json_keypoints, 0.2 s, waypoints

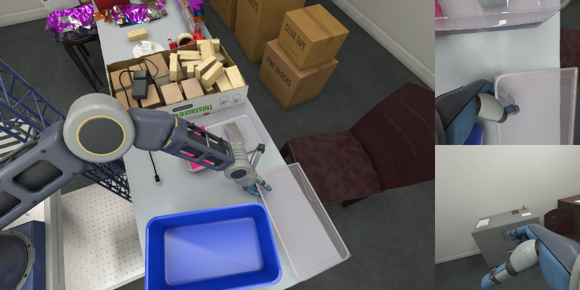R 647 71 415, 39 78 -49, 89 -46 -3, 81, tips 13 -10 103, 18 89 104, 3 90 105, -11 90 102. L 228 813 34, 60 66 -46, 36 29 89, 0, tips 15 -32 104, 17 -45 102, 2 -41 102, -11 -44 102. Camera 340 593 718, -43 17 -89, 37 93 0
{"right": {"points": [599.9, -22.2, 473.5, 602.1, 94.6, 416.3, 691.2, 48.1, 413.2], "thumb": [12.5, -10.3, 103.3], "index": [17.8, 89.0, 104.3], "middle": [3.3, 89.6, 105.3], "ring": [-10.6, 89.9, 102.2]}, "left": {"points": [156.4, 734.2, 89.2, 231.7, 816.0, 43.2, 224.6, 810.1, 25.4], "thumb": [15.2, -32.3, 104.1], "index": [16.9, -45.3, 101.8], "middle": [2.3, -41.0, 102.3], "ring": [-10.6, -43.8, 101.6]}}

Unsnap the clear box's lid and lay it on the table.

{"right": {"points": [599.9, -22.0, 473.5, 602.2, 94.8, 416.4, 691.3, 48.3, 413.3]}, "left": {"points": [165.0, 741.9, 96.5, 235.0, 816.0, 32.4, 226.2, 807.8, 16.4], "thumb": [14.4, -65.1, 85.2], "index": [16.9, -36.3, 98.4], "middle": [3.9, -36.6, 100.1], "ring": [-10.0, -42.0, 101.0]}}
